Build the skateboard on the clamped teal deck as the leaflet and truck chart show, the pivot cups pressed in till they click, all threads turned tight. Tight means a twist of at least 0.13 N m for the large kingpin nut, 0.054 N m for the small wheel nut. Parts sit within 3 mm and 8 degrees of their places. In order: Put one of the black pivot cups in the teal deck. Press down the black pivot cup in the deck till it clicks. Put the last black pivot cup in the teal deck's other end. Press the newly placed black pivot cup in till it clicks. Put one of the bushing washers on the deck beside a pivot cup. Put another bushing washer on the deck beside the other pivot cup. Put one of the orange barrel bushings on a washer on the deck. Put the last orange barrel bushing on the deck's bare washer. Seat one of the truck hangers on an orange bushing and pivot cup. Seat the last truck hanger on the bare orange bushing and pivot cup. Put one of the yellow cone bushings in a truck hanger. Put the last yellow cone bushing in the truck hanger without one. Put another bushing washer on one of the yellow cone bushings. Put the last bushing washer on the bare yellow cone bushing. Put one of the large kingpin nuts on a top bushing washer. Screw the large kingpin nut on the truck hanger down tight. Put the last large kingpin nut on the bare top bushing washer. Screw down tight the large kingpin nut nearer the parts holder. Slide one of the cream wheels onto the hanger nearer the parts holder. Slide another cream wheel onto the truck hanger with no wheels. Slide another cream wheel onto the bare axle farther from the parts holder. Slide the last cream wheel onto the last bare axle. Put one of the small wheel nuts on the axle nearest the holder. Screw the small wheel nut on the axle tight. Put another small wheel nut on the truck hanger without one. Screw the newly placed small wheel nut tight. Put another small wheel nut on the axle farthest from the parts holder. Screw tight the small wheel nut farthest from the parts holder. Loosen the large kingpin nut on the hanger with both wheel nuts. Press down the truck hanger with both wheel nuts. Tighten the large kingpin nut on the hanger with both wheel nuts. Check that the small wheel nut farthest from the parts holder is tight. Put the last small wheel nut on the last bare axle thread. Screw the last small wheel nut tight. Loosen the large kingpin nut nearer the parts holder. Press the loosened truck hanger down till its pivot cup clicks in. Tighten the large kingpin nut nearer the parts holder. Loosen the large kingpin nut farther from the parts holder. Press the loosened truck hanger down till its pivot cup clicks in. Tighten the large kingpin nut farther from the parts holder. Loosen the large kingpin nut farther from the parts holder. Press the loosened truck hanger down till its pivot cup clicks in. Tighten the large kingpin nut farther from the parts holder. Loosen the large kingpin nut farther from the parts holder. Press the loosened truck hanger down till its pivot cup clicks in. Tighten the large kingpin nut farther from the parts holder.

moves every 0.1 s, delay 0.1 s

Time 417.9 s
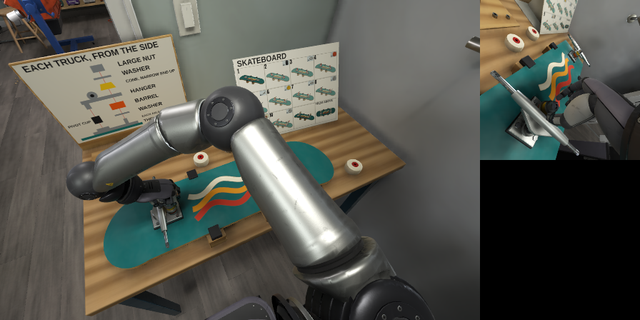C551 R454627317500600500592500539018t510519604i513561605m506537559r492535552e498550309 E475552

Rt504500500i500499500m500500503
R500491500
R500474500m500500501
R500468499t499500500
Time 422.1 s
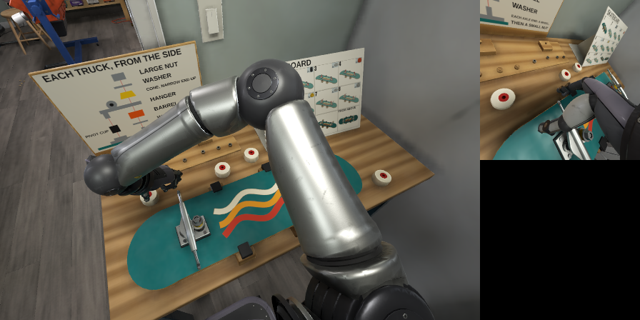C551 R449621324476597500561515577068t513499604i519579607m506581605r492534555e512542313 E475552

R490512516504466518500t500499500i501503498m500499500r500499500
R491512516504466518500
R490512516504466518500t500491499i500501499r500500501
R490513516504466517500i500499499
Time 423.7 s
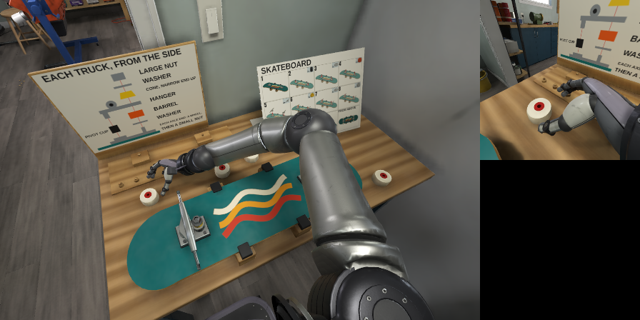C551 R437644340446571454435500576068t513499605i520580605m506579605r492534555e534572324 E475552

hold
R493506495
R487513491
R484518488
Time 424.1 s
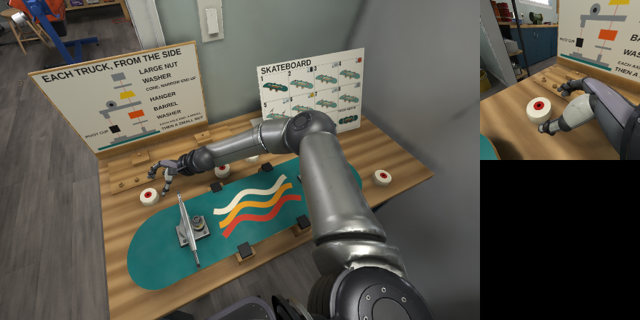C551 R436644340446571454435500576068t513499605i520580605m506579605r492534555e534572324 E475552

R485517488
R486516489
R487514489
R491511492
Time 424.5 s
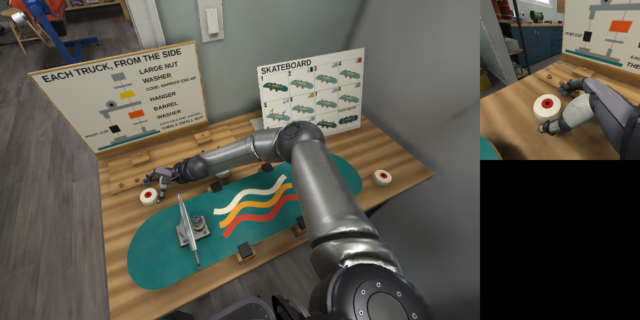C551 R431650337446571454435500576068t513499605i520580605m506579605r492534555e530579324 E475552

hold
hold
hold
R500499499
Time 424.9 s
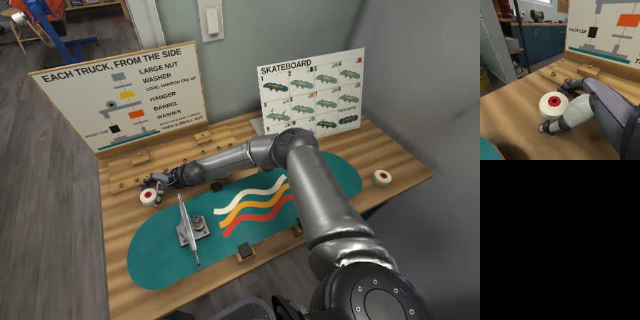C551 R429653335446571454435500576068t513499605i520580605m506579605r492534555e529582323 E475552

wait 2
Rt500504500i500496500m500495500
Rt500505500
Rt500505500i500496500m500495500
Rt500505500i500496500m500495500
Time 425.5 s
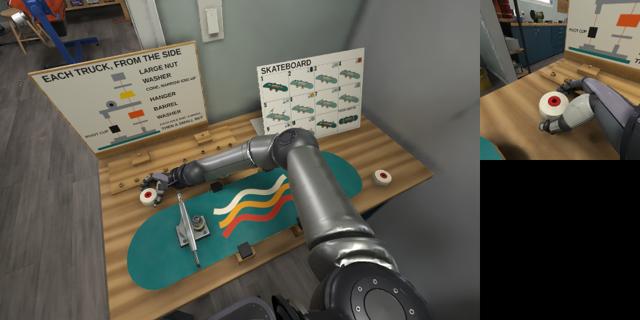C551 R429653335446571454435500576061t513503605i520576605m506575605r492534555e529582323 E475552

Rt500505500i500495500m500495500
Rt500505500m500495500
Rt500504500i500496500m500495500
Rt500499500i500495500m499500500
Ri500495500m500501500
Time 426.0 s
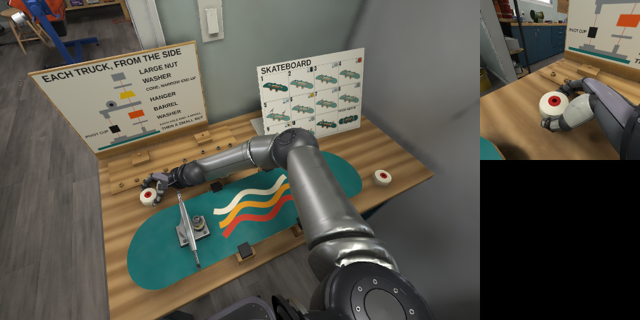C551 R429653335446571454435500576051t513507604i520571605m506570605r492534555e529582323 E475552

Ri500499500
Rt500507500i500499500m500497500
Rt501514499i499497499m500494499r500500498
R500498499t501518499i499494500m500492499
R500494499t501515499r500500497
R500488499t501515499i500492500m500491499
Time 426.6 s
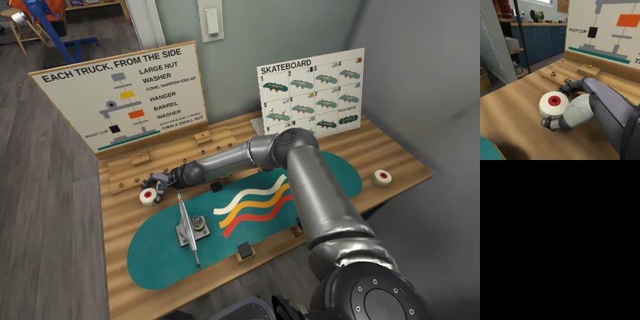C551 R429653335446571454435500576049t513509605i520569605m505570605r492534554e529582323 E475552

R500482499i500491499r500500498
R500479499r500500498
R500483499i499492499r500500498
hold
